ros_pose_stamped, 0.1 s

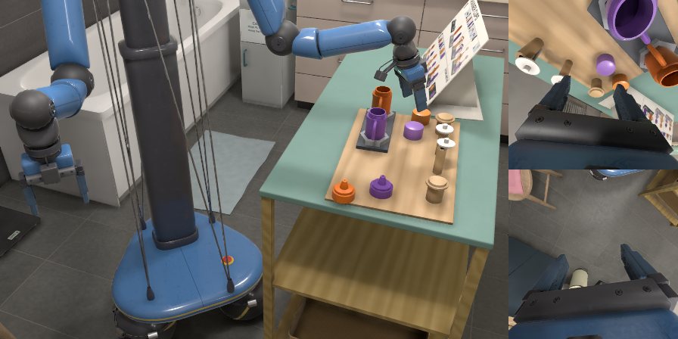R 481 -332 181, 0 0 -100, 0 100 0, 94. L 368 650 159, 4 32 -95, -99 15 1, 78. Base. Camera 1465 -259 886, -76 29 -58, 37 93 -2
right_pose: {position: {x: 0.4807, y: -0.3324, z: 0.1811}, orientation: {x: 0.000, y: -1.000, z: 0.000, w: 0.000}}
right_gripper: {position: 0.0940}
left_pose: {position: {x: 0.3678, y: 0.6498, z: 0.1588}, orientation: {x: -0.642, y: 0.748, z: 0.111, w: 0.122}}
left_gripper: {position: 0.0778}
base: {forward: 0.0000, left: 0.0000, turn_left: 0.000}

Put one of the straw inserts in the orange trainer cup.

right_pose: {position: {x: 0.4806, y: -0.3323, z: 0.1811}, orientation: {x: 0.000, y: -1.000, z: 0.000, w: 0.000}}
left_pose: {position: {x: 0.4135, y: 0.6697, z: 0.1485}, orientation: {x: -0.631, y: 0.760, z: 0.100, w: 0.122}}
base: {forward: -0.0001, left: 0.0001, turn_left: 0.000}
